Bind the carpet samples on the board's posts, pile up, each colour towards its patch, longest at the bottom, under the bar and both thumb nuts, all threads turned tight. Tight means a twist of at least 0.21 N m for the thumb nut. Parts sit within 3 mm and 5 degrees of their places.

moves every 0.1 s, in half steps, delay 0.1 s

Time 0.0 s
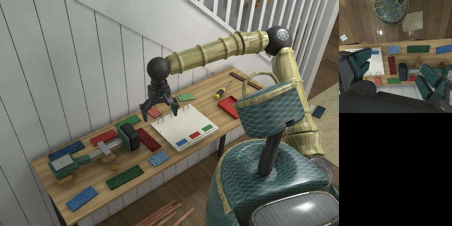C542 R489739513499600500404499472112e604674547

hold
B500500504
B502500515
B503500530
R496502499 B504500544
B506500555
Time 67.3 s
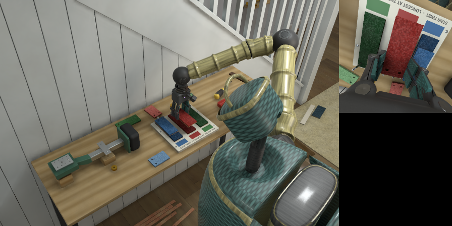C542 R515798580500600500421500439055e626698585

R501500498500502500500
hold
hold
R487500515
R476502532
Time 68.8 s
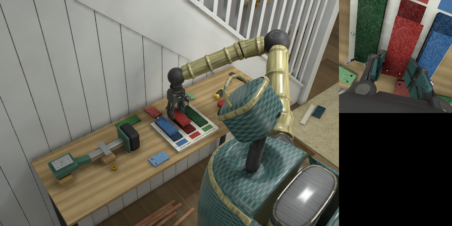C542 R508806590500600500419500441055e619700587

R500516497
hold
hold
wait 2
R500500500500500500517
Re503506503
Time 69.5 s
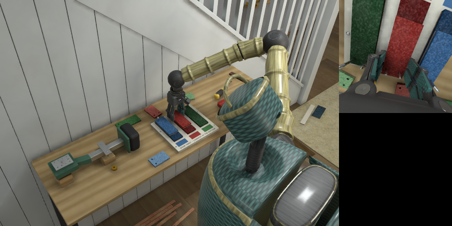C542 R508809590500600500419500441055e618701588

hold
hold
R498496499
R498476499500498500500
R491452498500494500500
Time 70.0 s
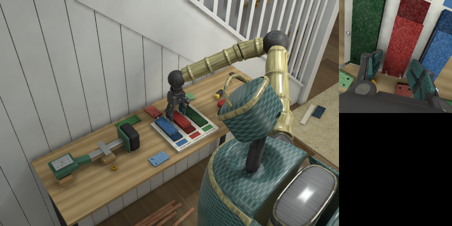C542 R508809590500600500420500441072e618702588

R467434493500476500500e482478493
R437430488501456498500e453478497
R401454484501438498500e412482502
R378482481500426500500e381494504
R366498479500420500500e371506504
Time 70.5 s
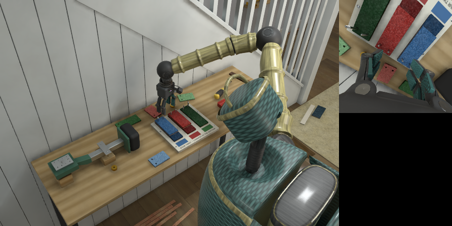C542 R492794587500600500447500415072e608696587

R366502479500418500500e371516501
R366502479499418502500e375522496
R366506479499418502500e376530492
R368524480500420503500e376540489
R378544481500424503500e383550487
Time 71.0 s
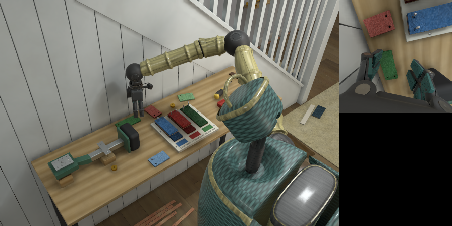C542 R456794582501600500520499402072e574701586

R408550485500438503500e410548489
R440544491502458501500e440538491
R471524497500480503500
R493508499500494503500
R502500501
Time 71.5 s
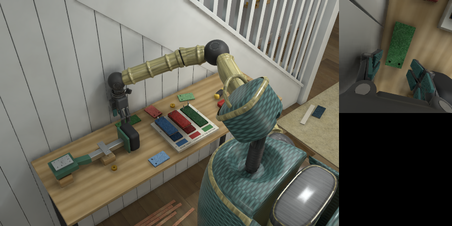C542 R438804579501600499558499418072e552711584

hold
hold
hold
R504508498500498500500
R505520497
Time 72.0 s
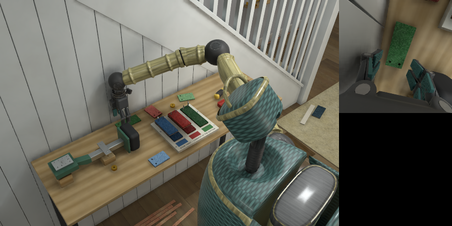C542 R438804579500600500558500418072e553711584

R503538497
R498550499
R500544500e493524505
R500528500e499518504
Re499508502
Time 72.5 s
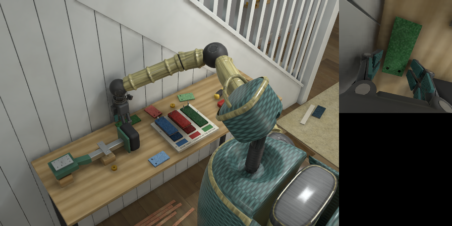C542 R439815579500600500558500419072e551715585

hold
hold
R501500498
R501500498500498500460
R500500500500498500460
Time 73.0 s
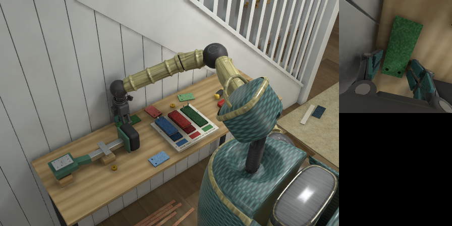C542 R439815579500600500558500419072e551716585

R500500500500500500460
R500500500500500500490
R500498500500500500490
R500480500500502500490
R506456500500504500500
R529424503500516500500e540458502
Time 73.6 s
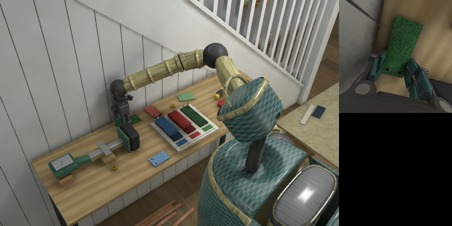C542 R439814579500600500559500419055e552715585

R556408508501530498500e566446506
R589424515501544498500e595448512
R614454517500554500500e611456515
R625480519498560499500e621470515
R629492520498560499500e619480511
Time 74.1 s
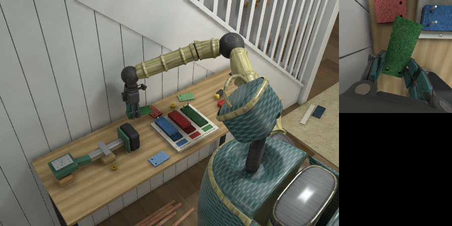C542 R457796582499600501531501405055e572703587

R629500520500560497500e620486507
R629500520500560497500e622492504
R629500520500560497500e625498498
R631500519500560497500e629506493
R629500517500560497500e630512489
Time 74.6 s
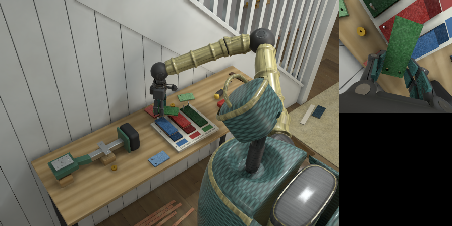C542 R491795587499600500475500403055e606699589

R628498519498560499500e631522485
R622498519498560499500e629532481
R615500519500556497500e620538478
R588500514500544497500e589534481
R555500507500530497500e556524487
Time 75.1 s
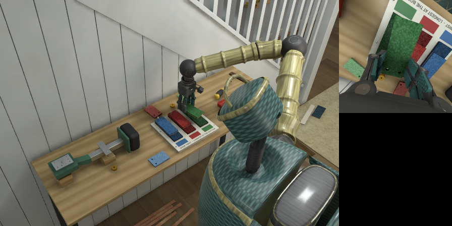C542 R525795592499600500429499430055e641707584

R524502502500516497500
R507500501501506498500
hold
hold
R487500515
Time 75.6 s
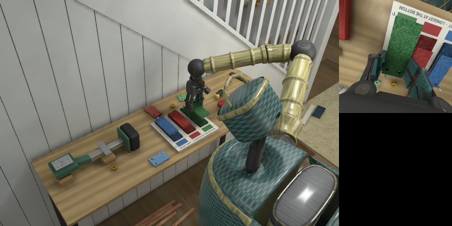C542 R532795593500600500419500441055e649710582

R476502532
R469504540
R472506536
R481508526
R490508512
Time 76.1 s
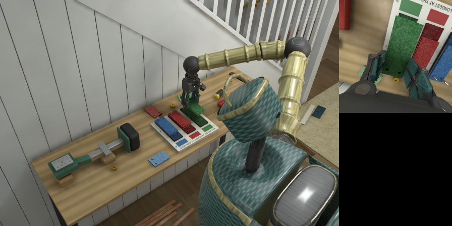C542 R527796601500600500419500441055e641707584

R497512503
R498516499e496510505
R500522497e496512505
R501526498e496512505
R500528500
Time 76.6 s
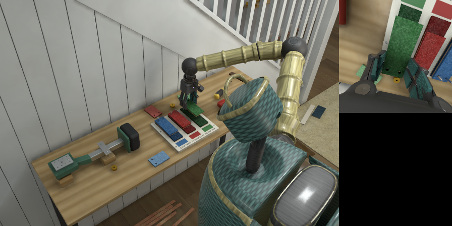C542 R526801602500600500419500441055e639708585

R498528499
R500528497
R500526497
R500516500
R500504500
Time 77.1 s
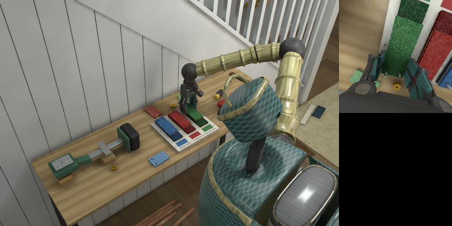C542 R526808602500600500419500441055e637710586

hold
hold
R498500499498500499517
hold
hold
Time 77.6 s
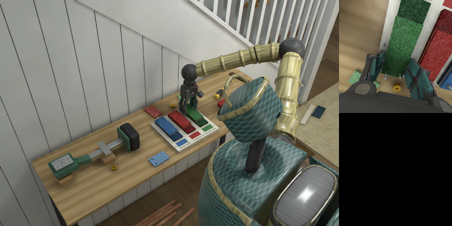C542 R526809602500600499419500441069e637710587

hold
R501488498
R501470498
R497448495503498500500e511490493
R493430489501494498500
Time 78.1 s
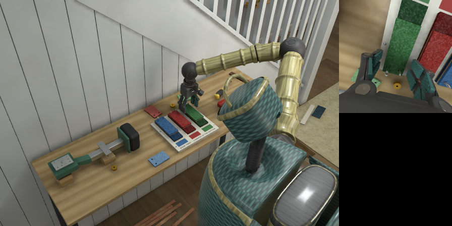C542 R526805602500600500419500441072e638709586

R486436470500482500500
R472462443500466500500
R460486417500454500500e463480503
R450496401498446499500e450480507
R447500392498442499500e438476508
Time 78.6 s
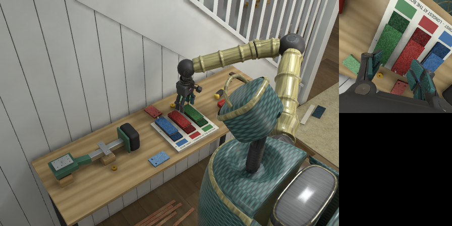C542 R519794588500600501439500421072e635704585

R447500390500442500500e430472506
R445500388499442502500e425474505
R447500390497442500500e421476504
R447500390497442500500e415476502
R447500390499442502500e408480498
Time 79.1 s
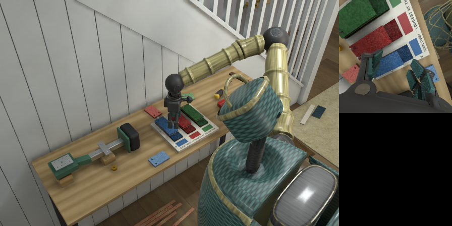C542 R504794559501600501489501401072e616696586

R445502388499442502500e405478495
R445504388497442500500e397482492
R447516392497442500500e393490491
R449538396499444502500e386508493
R457548414499452502500
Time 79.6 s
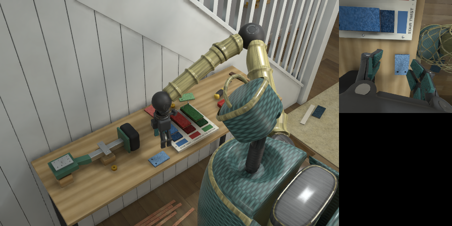C542 R490796530500600501542500409072e588691584

R471542441497466500500
R485526469499480502500
R495512488
hold
hold
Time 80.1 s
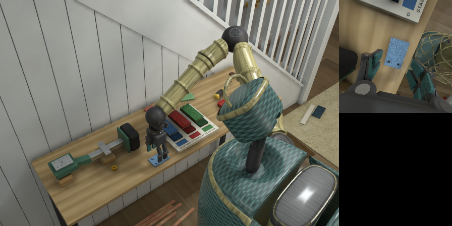C542 R485804518500600501561501421072e570693582

R499508502
R499520502
R499538502e487528510
R500548500e484532510
R500544500e484526507
R500528500e489514504
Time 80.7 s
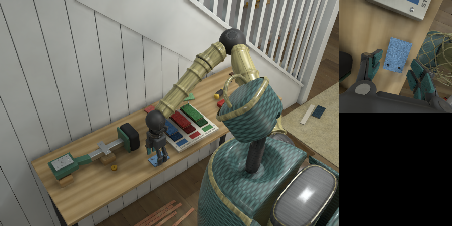C542 R484812519500600500561500421072e568698584

R501512498e496504502
hold
hold
hold
R498500499498500499460
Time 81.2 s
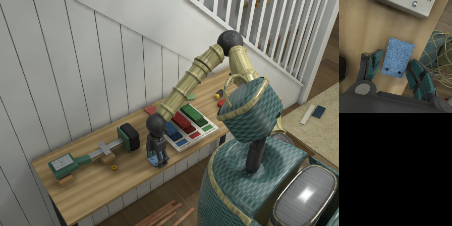C542 R485815519500600501561500421072e566700584

R498500499498500499460
R500500500500500500460
R500500500502498501460
R500500500500498500490
R500500500500500500490
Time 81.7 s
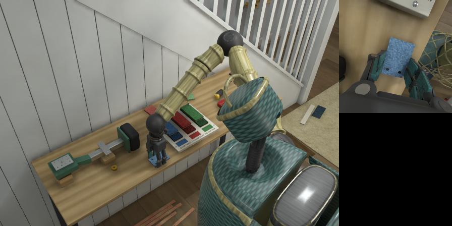C542 R484815519500600500562500421055e566700584

R500490500500502500490
R500472500
R502446510500510500500
R510420529500528500500e561462496
R517416554500552500500e582468502
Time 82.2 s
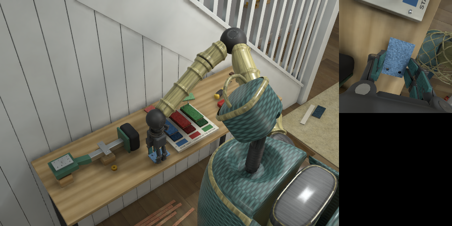C542 R485807520500600500557500418055e570696583

R527436580500572500500e594474503
R532464595500582500500e591484504
R533486601501586498500e583496504
R533496604501588498500e574500502
R533500604501588498500e568506503
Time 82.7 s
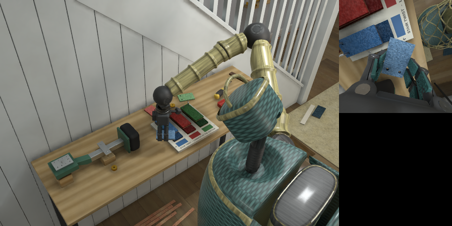C542 R493795544499600500489500401055e594691585

R533500601501586498500e562504500
R532500595501584498500e554502498
R525500579501572498500e541502498
R517500554503552500500e525500498
R510502529503530500500e510500498
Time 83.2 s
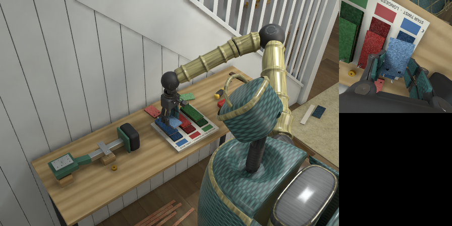C542 R501795568500600499425499434055e610692585

R502500510501512498500
hold
hold
hold
R488500508
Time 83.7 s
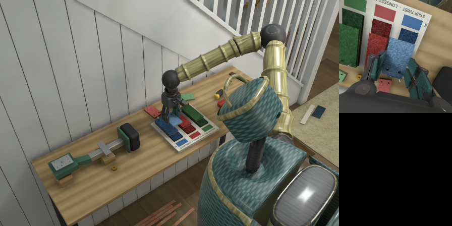C542 R502795571500600500419500441055e612692585

R473500516
R462502520
R459504523502500501500e465504504
R465504520e472508505
R474506515
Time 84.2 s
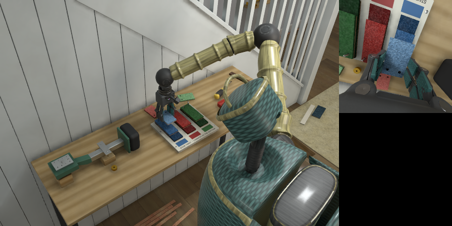C542 R494796576500600500420500441055e605692585

R486506507
R493506502
R498510499
R500516500
R500524500
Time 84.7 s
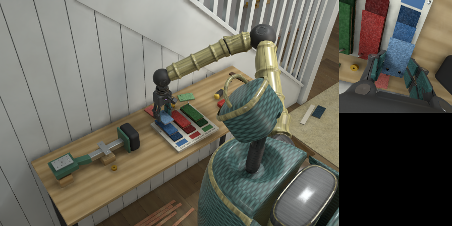C542 R491798577500600500420500441055e601693586

R500530500
R501532498
R501530498e494516508
R498518499
hold
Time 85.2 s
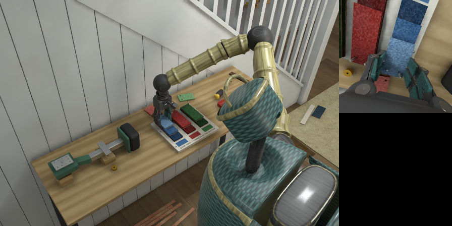C542 R491806577500600500420500441055e599695587

hold
hold
R501500498500500500517
hold
hold
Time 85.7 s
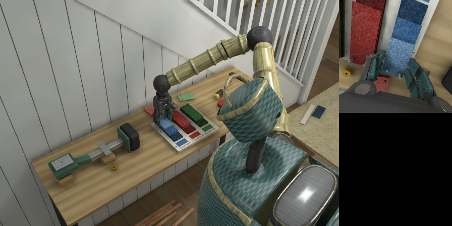C542 R491806577500600500420500441069e599696587

hold
hold
R500488500
R499470502
R493454512
R483444530500498500500e504490495
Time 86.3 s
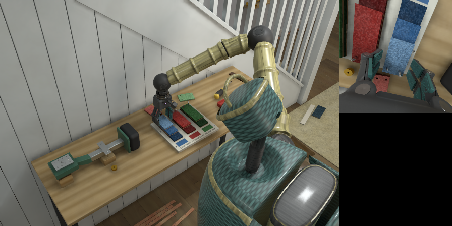C542 R491804578500600500420500441072e599695587

R468458557500494500500e489502501
R454484582500492500500e469514505
R448512595500492500500e453526510
R447534597500492500500e444536513
R457542579501492498500e450538513
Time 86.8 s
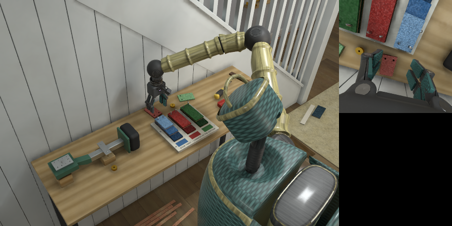C542 R482796594500600500423499437072e594696587

R470538551503494500500
R485524527502496501500
R495510509
hold
hold
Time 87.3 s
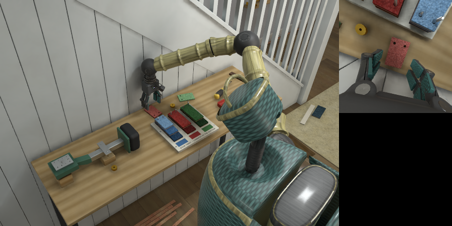C542 R476804607500600499426500433072e586703589

hold
hold
R498498499
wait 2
R500500497
R501508498
R501520498
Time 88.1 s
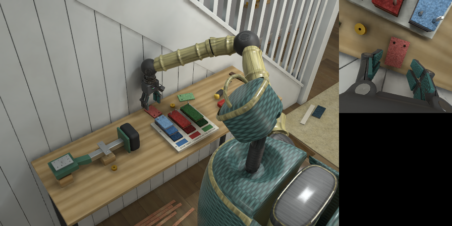C542 R475804607500600500426500433072e586703589

R501538498
R501548498e491524508
R500542500
R500526500
R500512497
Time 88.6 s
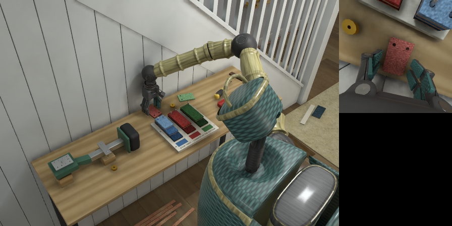C542 R476814607500600500426500433072e584707591

hold
hold
hold
R500500500500500500460
R498498499500500500460
R498498499500500500460
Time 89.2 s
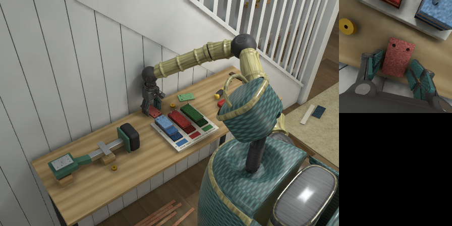C542 R476815607500600500426500433068e583708591

R500500500500500500490
R503488497500496500490
R507466495500486500490
R513440490500466500500e531482497
R525420482500438500500e549482497
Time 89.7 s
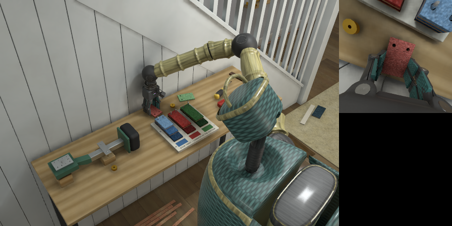C542 R476812607500600500429500430055e585706590

R533426476500418500500e558488499
R539456473500410500500e556500502
R542484472500406500500e551510504
R542498472498404499500e550516506
R543498474498404499500e547518506
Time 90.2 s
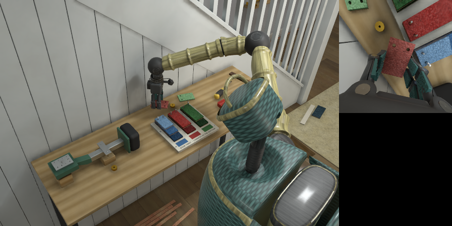C542 R485798600499600500495500400055e600704590

R543498471498406499500e549518504
R543500471500406500500e548516502
R543500471500406500500e547516500
R543498471500406500500e544520501
R541498470500404500500e543518499
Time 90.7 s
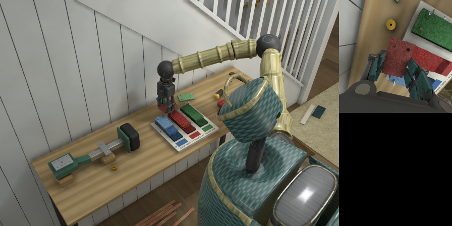C542 R497798593499600500574500433055e613709591

R540500471498404499500e543520499
R542500472498406499500e544518498
R542500472500406500500e542518496
R540498474500406500500e542518496
R533498476500420500500e532516496
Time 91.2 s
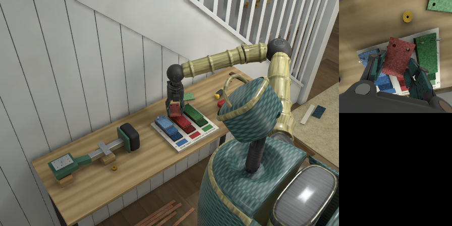C542 R508798586500600500599500516055e625714591

R523500482498442499500e525514498
R512500492498464499500
R504500495
hold
hold
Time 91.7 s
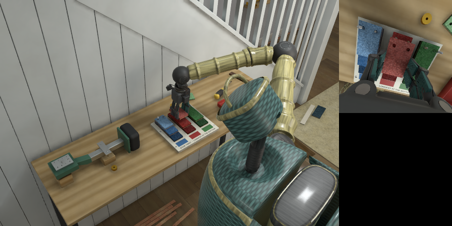C542 R514798582500600499580500559055e631717590

hold
R496500505
R494502510503500500500
R491504514
R491506511
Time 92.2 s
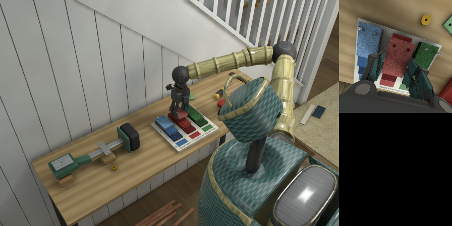C542 R513798583500600500581500559055e630717590

R494510508
R497512503
R500514500
R500516500
R498524499
